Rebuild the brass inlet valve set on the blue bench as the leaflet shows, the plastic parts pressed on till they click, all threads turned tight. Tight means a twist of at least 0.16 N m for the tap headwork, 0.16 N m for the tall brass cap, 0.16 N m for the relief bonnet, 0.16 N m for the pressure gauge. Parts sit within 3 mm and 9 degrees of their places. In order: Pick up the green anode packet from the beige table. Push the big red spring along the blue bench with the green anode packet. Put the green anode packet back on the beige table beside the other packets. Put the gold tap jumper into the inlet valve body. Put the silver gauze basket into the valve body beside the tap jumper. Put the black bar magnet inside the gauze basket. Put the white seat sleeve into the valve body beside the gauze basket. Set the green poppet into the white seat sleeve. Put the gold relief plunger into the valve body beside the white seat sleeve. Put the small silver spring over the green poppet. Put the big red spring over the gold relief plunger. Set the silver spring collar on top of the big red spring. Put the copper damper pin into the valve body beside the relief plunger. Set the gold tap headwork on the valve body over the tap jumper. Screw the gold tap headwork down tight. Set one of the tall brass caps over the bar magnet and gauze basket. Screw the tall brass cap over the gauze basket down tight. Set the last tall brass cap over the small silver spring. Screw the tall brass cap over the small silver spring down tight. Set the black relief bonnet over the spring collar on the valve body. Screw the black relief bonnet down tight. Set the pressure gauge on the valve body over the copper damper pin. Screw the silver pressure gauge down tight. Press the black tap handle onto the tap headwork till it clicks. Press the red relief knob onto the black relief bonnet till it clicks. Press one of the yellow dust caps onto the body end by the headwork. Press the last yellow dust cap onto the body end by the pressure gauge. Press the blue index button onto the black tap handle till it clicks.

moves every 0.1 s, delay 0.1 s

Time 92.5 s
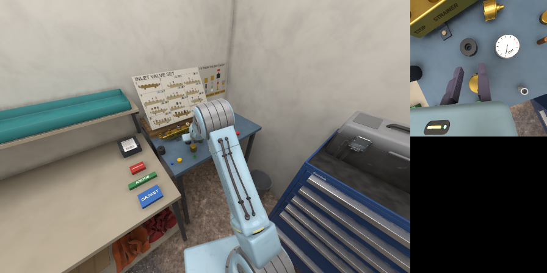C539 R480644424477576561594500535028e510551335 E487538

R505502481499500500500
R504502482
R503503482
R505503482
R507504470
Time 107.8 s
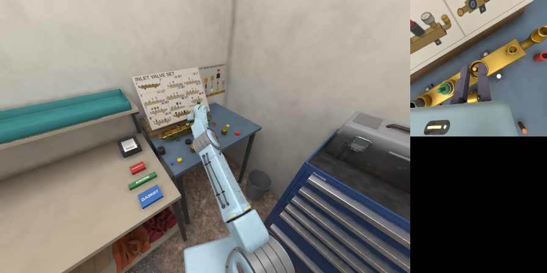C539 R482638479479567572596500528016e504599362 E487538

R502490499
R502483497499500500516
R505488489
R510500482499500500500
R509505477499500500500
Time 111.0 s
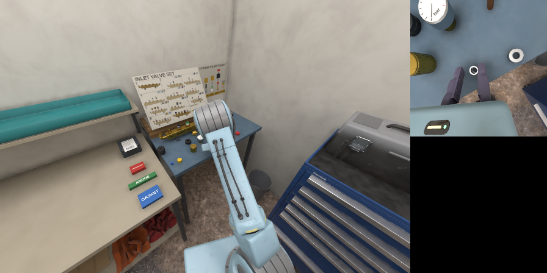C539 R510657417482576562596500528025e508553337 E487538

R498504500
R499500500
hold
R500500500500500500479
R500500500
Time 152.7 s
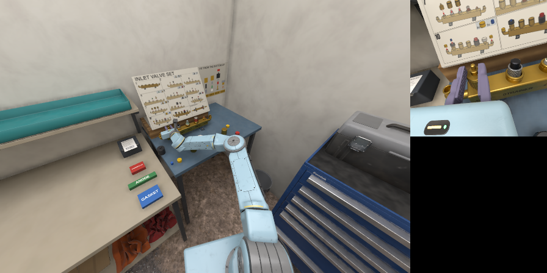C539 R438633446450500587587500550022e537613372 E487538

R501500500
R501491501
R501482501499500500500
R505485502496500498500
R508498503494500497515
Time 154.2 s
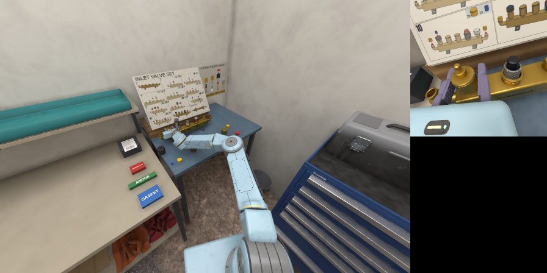C539 R438638453449507586586500551038e534614372 E487538

R500500481
R510500469e524488500
R513499478e522491500
R510499497
R499500518
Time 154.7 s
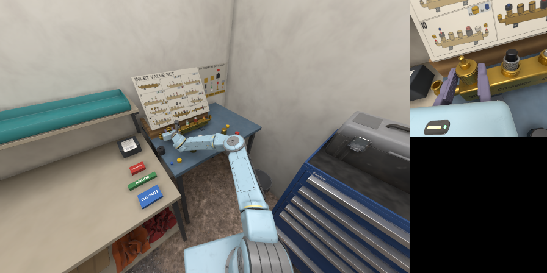C539 R440639447450507586587500550037e538612372 E487538

R488500530
R484501520
R488500501
R500499481
R510499469
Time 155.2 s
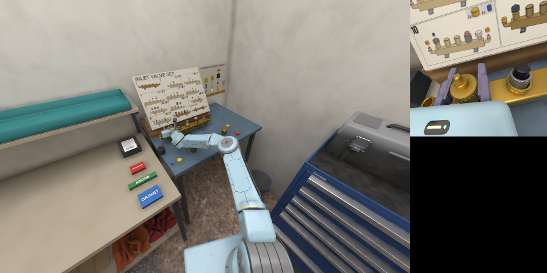C539 R435639454450507587587500550037e530614371 E487538

R514499477
R510499497
R499500519
R488500530
R484500520
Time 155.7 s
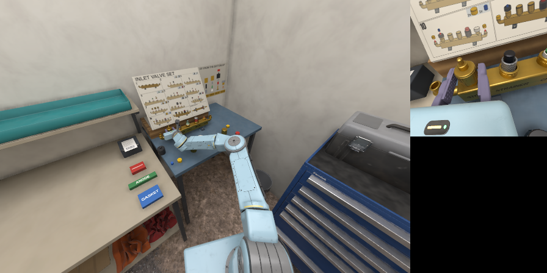C539 R439639450450507586586500551039e537613372 E487538

R488500501
R501499480
R510500468
R513499478
R510499498
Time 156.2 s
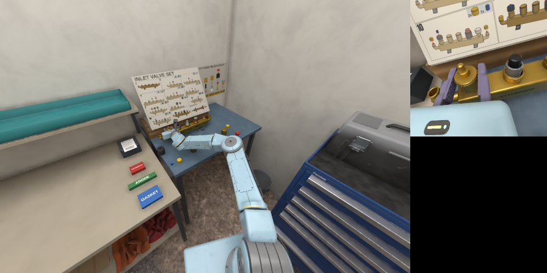C539 R438639448450507587587500550037e536613371 E487538

R499500519
R488501529
R484501520
R489500501
R500499481e507492500
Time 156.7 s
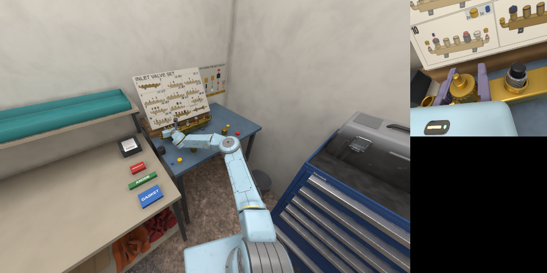C539 R436639454450507586586500550037e531615371 E487538

R511500469
R514499477
R510499497
R499500518
R488501530
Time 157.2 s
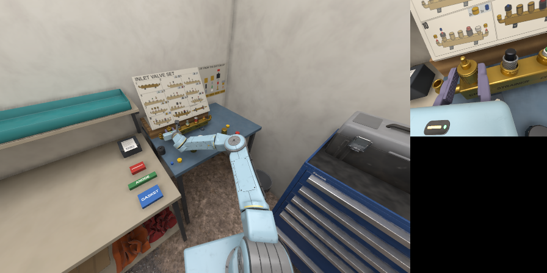C539 R441638447450507586586500550037e539612372 E487538

R484501521
R488500501
R500499480
R510500468
R513499478
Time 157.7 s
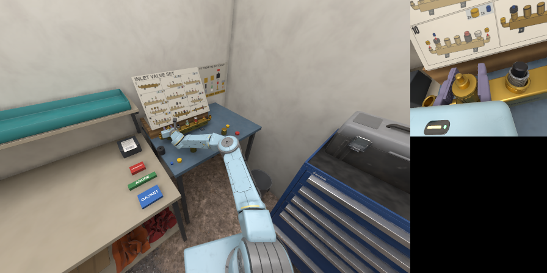C539 R437639452451507587587500550037e533613371 E487538

R510500497
R499500518
R488501530
R484501521
R488500501
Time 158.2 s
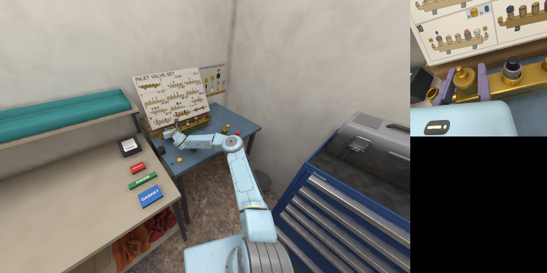C539 R438639453449507586586500551038e534614372 E487538

R500499481
R510499468
R507499474
R500499488
hold
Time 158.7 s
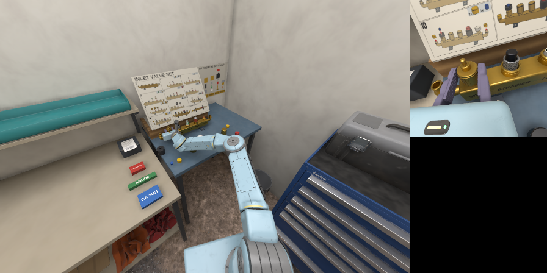C539 R439639447451507587587500549037e537613372 E487538

hold
hold
R501499499
R505499505
R498500519
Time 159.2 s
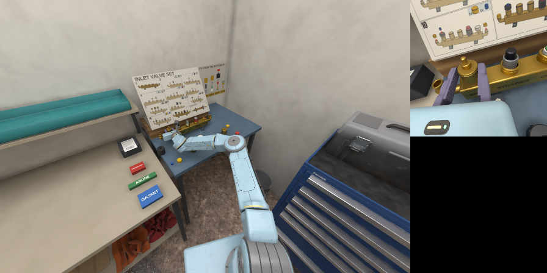C539 R440639446451507587587500549037e539613372 E487538

R487501530
R484501520
R488500501
R501499481
R510499469e524488500
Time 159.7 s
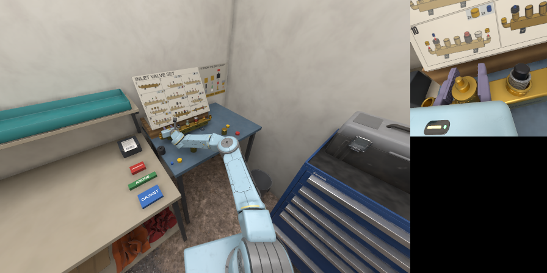C539 R436639454450507587587500550037e531615371 E487538

R514499477e523491500
R510499497
R499501519
R488501530
R484501520
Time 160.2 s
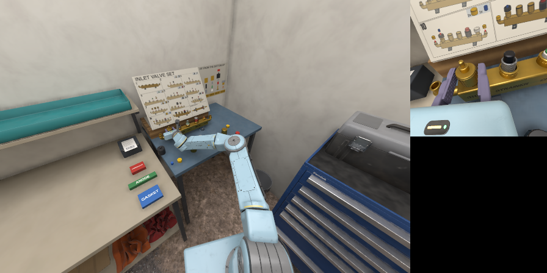C539 R439638450449507586586500551039e537612372 E487538

R488500501
R500499481
R511499469
R514499476
R511499495
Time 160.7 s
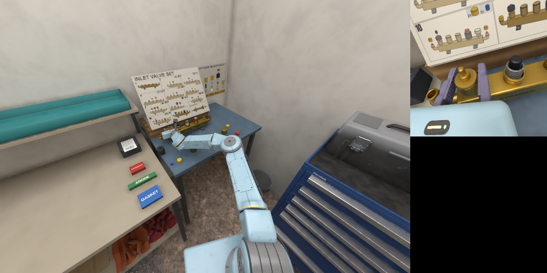C539 R438639449450507587587500550037e536613371 E487538

R500501517
R488500530
R483501521
R488500501
R500499481
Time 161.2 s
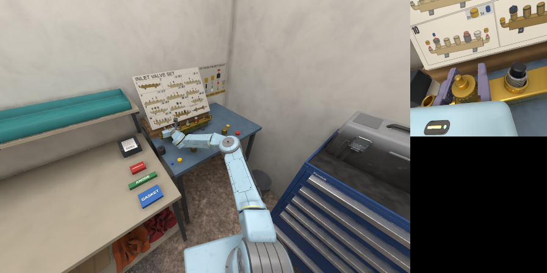C539 R436639454450507586586500550037e531614371 E487538

R510499469
R514499476
R512499493
R500500517
R488501530
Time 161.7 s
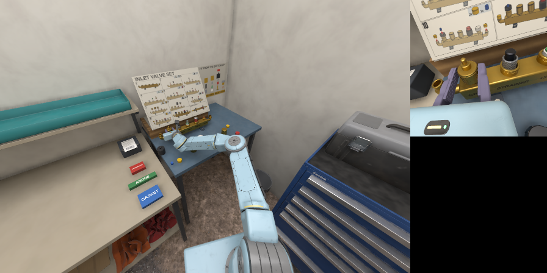C539 R441638447450507586586500550038e539612372 E487538

R484501522
R488500502
R500499482e506493500
R510500469
R511499475
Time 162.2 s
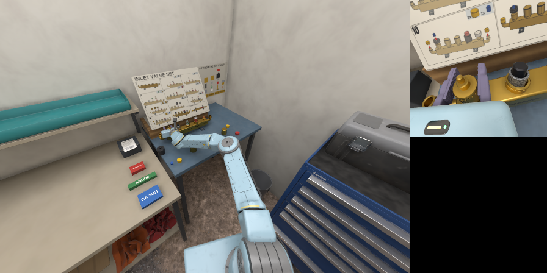C539 R437639452450507587587500550037e533613371 E487538

R507499488499499500503
R500500501
R497500506
R496500505
R497500501
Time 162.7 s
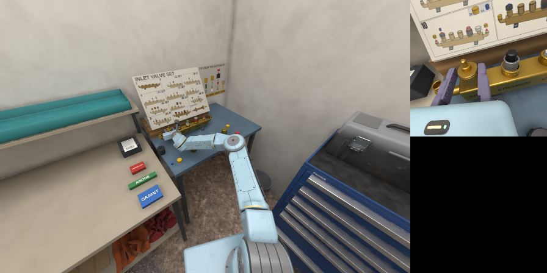C539 R439638448450507586586500550040e537612371 E487538

R498500499500500500460
hold
hold
hold
hold
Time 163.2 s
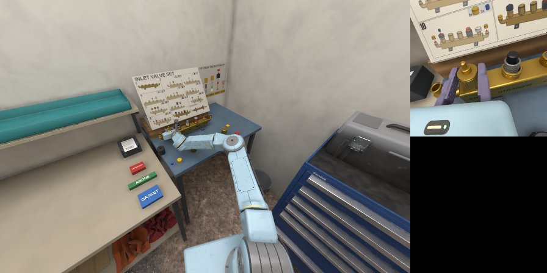C539 R439638448450507586587500550035e536612371 E487538

hold
R499500499500503500500
R499500499500507500500
R500500499500510500500
R500500498500509500500
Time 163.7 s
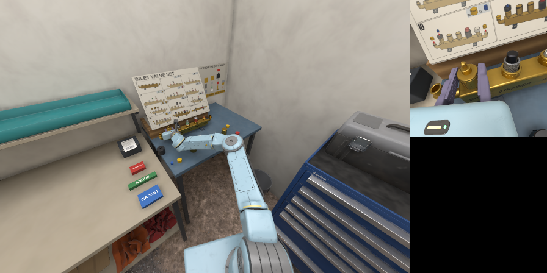C539 R439638448455507589589500546034e535612371 E487538

R499500498500505500500
R499500498500502500500
hold
hold
R499500499500504500500
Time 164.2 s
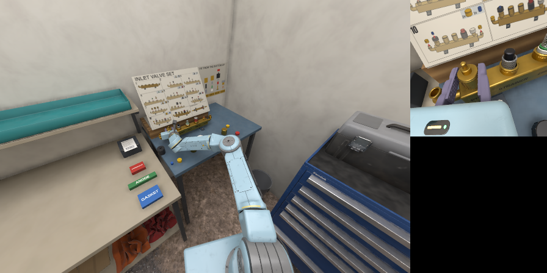C539 R439638448463507592593500537034e532612371 E487538

R500500498500507500500
R500500498501509500500
R500500498500510500500
R499500498500507500500
hold
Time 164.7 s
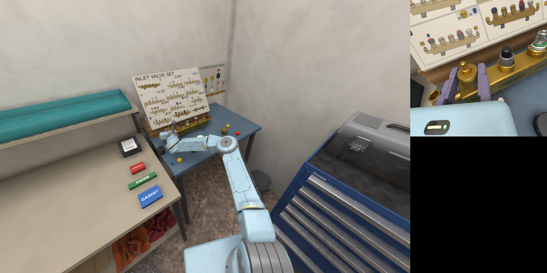C539 R440638448473507596596500527034e529614371 E487538

hold
R499500499500506500500
R499500498500510500500
R499500497500512500500
R499500497500511500510
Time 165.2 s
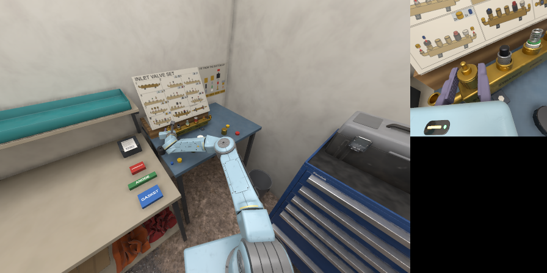C539 R440638447481507598598500519035e526615371 E487538

R499500498500507500507
hold
hold
R498500498500500500503
R499500498
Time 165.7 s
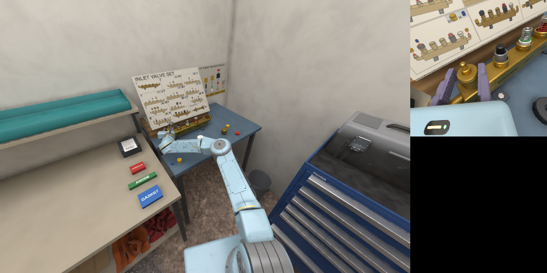C539 R441638447491507599600500509042e521617370 E487538

R500499499
R500489499
R501479499
R508477494498498499500
R519487489494496499515
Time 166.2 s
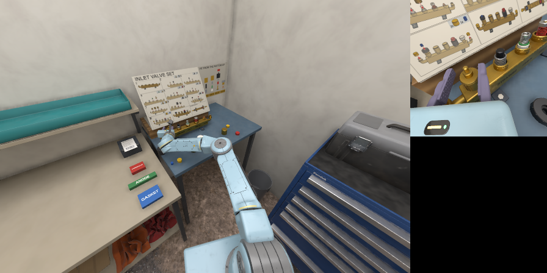C539 R441634447491507599600500509045e522614370 E487538

R532498483490494498500
R539509477488492497500
R543513474487491497500
R543514474486491497500
R543514473486491496500
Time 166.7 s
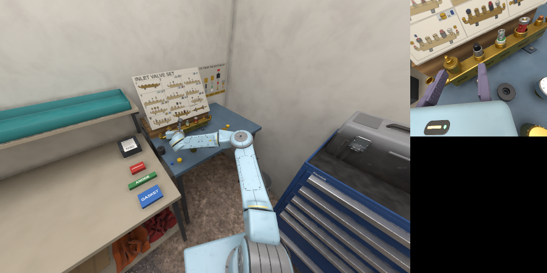C539 R458634437480525595598498522060e547604370 E487538

R544514473486490496500
R544514473486490497500e552485482
R543515473486491497500e549486480
R532515480489494498500e535491484
R520514487493496498500e521497490
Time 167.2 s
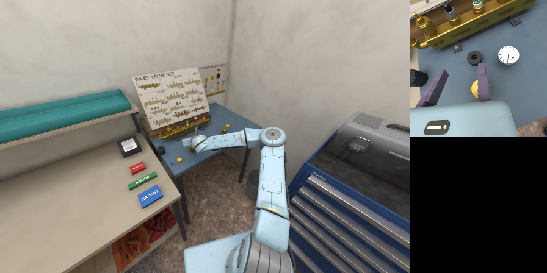C539 R481641422467549581592499539060e575595362 E487538

R510510494496498499500
hold
hold
hold
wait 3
R497509499500500500492
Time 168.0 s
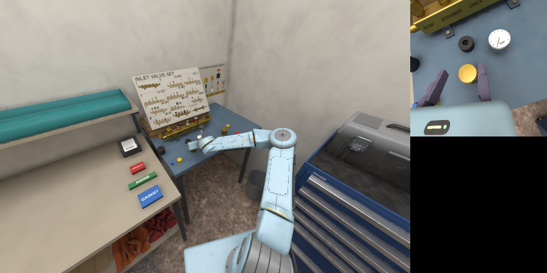C539 R486645419465555576591500542060e581594359 E487538

R495518498
R496523499
R499521500500500500494
R499513499
R498505499
